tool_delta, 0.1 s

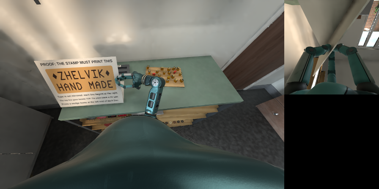R -149 449 362, -100 0 -7, 6 -50 -87, 0, tips 0 -10 152, 6 4 150, -6 4 152. Base. Camera 599, 0 86 51, 100 0 0

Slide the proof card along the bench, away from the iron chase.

R501500526500500500513t500522486i483486486m519483484 B500500500
